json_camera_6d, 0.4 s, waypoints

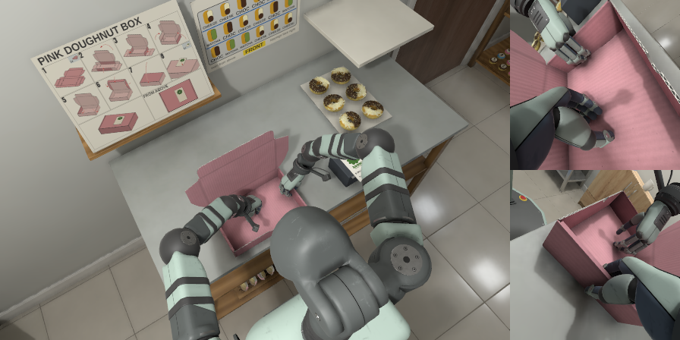R 141 75 1298, 18 44 88, -86 51 -7, 1, tips 13 43 103, 18 56 104, 4 57 104, -10 57 102. L -7 160 1262, -3 62 79, -56 64 -53, 29, tips 13 -18 105, 17 -59 105, 3 -60 105, -11 -61 102. Base. Camera 1987, -7 -50 -86
{"right": {"position": [0.141, 0.075, 1.298], "rotation": [0.481, 0.741, -0.468, -0.857, 0.509, -0.074], "gripper": 0.001, "thumb": [0.013, 0.043, 0.103], "index": [0.018, 0.056, 0.104], "middle": [0.004, 0.057, 0.104], "ring": [-0.010, 0.057, 0.102]}, "left": {"position": [-0.007, 0.160, 1.262], "rotation": [0.829, 0.456, -0.323, -0.558, 0.642, -0.526], "gripper": 0.029, "thumb": [0.013, -0.018, 0.105], "index": [0.017, -0.059, 0.105], "middle": [0.003, -0.060, 0.105], "ring": [-0.011, -0.061, 0.102]}, "base": [0.000, 0.000, 0.000]}

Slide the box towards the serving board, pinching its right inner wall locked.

{"right": {"position": [0.162, 0.050, 1.316], "rotation": [0.493, 0.735, -0.466, -0.848, 0.525, -0.071], "gripper": 0.000, "thumb": [0.016, 0.065, 0.091], "index": [0.017, 0.044, 0.101], "middle": [0.004, 0.053, 0.103], "ring": [-0.010, 0.053, 0.101]}, "left": {"position": [0.015, 0.139, 1.277], "rotation": [0.875, 0.387, -0.289, -0.483, 0.680, -0.552], "gripper": 0.034, "thumb": [0.013, -0.018, 0.105], "index": [0.018, -0.068, 0.105], "middle": [0.003, -0.061, 0.106], "ring": [-0.011, -0.061, 0.102]}, "base": [0.000, 0.000, 0.000]}
